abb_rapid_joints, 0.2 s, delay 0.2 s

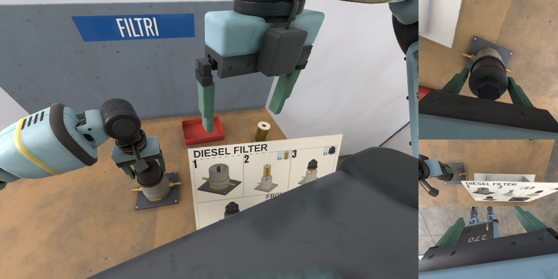R joints 136 40 -76 121 -50 104 -91, 280 -149 413, 0 0 -100, 0 -100 0, 110. L joints 96 22 -86 101 84 -93 -106, 432 58 137, -1 0 -100, 7 100 0, 84. Torso joints 493. Base. Head -21 47. Camera 121 -29 557, 64 -25 -73, -36 -93 0
T_ROB_R: MoveAbsJ [135.8,39.7,-76.2,120.9,-50.0,104.0,-90.6], vmax, fine, tool0;
T_ROB_R: g_MoveTo 110.0;
T_ROB_L: MoveAbsJ [96.3,22.5,-86.2,100.9,84.2,-92.7,-105.9], vmax, fine, tool0;
T_ROB_L: g_MoveTo 83.5;
Set_torso [492.6];
Set_base [0.0,0.0,0.0];
Set_head [-21.2,46.7];

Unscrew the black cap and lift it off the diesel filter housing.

T_ROB_L: MoveAbsJ [97.6,22.6,-87.7,101.1,84.9,-91.6,-146.2], vmax, fine, tool0;
T_ROB_L: g_MoveTo 46.6;
